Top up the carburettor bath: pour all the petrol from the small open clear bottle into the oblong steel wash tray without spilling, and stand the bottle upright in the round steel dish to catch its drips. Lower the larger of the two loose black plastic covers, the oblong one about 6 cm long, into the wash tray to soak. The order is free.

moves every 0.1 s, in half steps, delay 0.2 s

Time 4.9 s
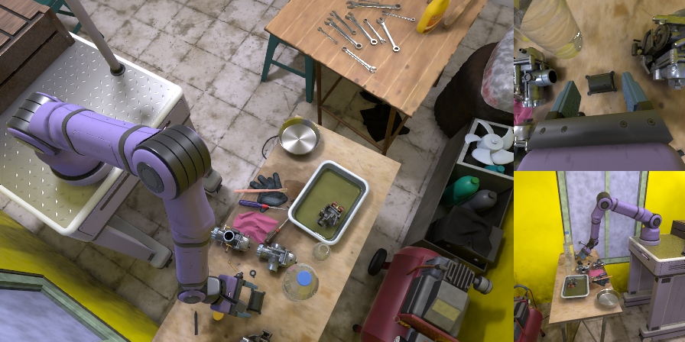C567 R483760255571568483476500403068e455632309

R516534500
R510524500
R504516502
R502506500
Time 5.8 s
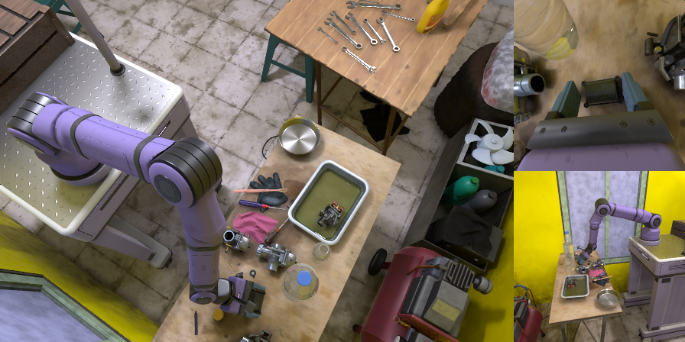C567 R487769254571568482476500403068e458641309

R500498502500500500493
R498498502498500500493
R498498500498500500493
R500498500500500498493
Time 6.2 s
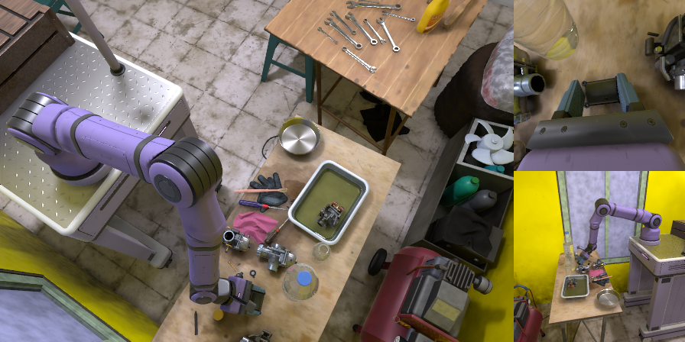C567 R487769255571568482476500403050e458641309

hold
R498498502500500500500
R498498502500500500493
hold
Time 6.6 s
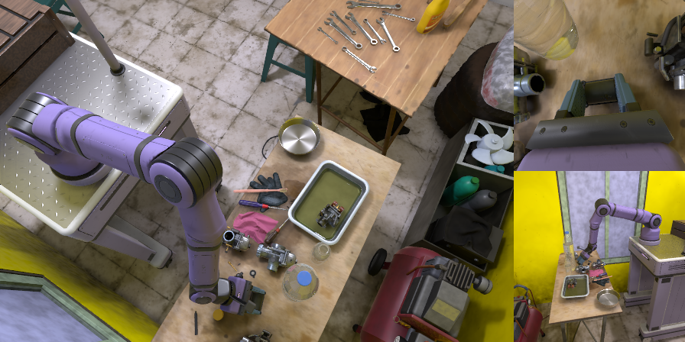C567 R487769254571568482476500403048e458641309

hold
hold
R500486502
R500470502e490470500
R502446510
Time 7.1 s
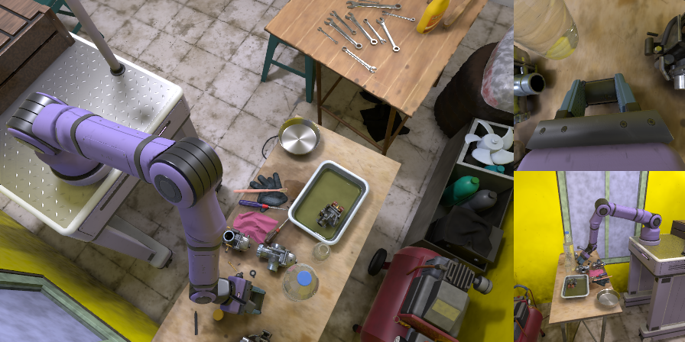C567 R487769255571568482476500403048e458641309

R504430520500502502500
R511430546500504502500
R521440572502506502500
R527454588502510502500
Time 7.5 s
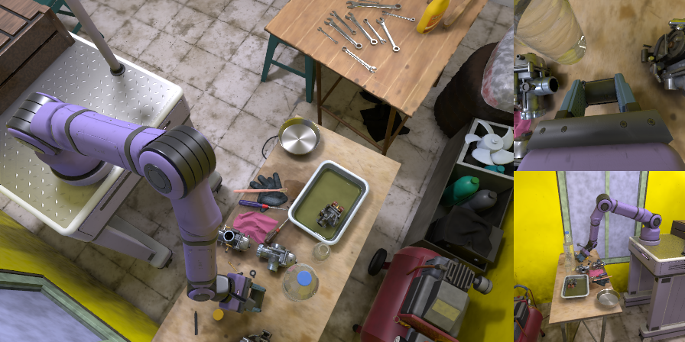C567 R488757258570568481475500403048e456627315

R530464595500510502500
R538474595500510502500
R548480593500510502500
R559486589500510500500e509488586
